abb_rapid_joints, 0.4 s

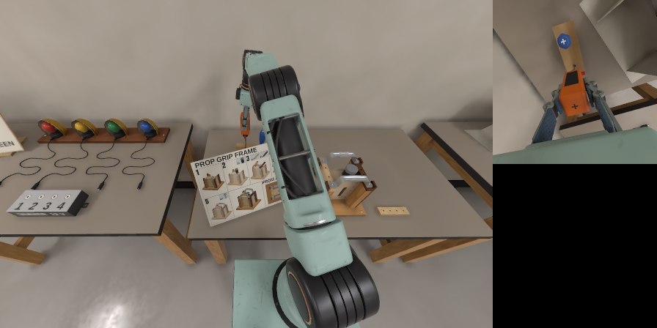R joints -16 56 -15 50 19 73 99, 692 142 976, 3 10 -99, -99 11 -2, 41. Torso joints 369. Base. Head 0 50. Camera -2 135 1501, 64 0 -77, 0 -100 0
MoveAbsJ [-16.1,56.5,-15.2,50.2,19.2,72.6,98.9], vmax, fine, tool0;
g_MoveTo 41.2;
Set_torso [369.0];
Set_base [0.0,0.0,0.0];
Set_head [0.0,50.1];

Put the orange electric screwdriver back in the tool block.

MoveAbsJ [-16.1,56.8,-15.0,51.1,19.3,71.4,98.7], vmax, fine, tool0;
g_MoveTo 31.6;
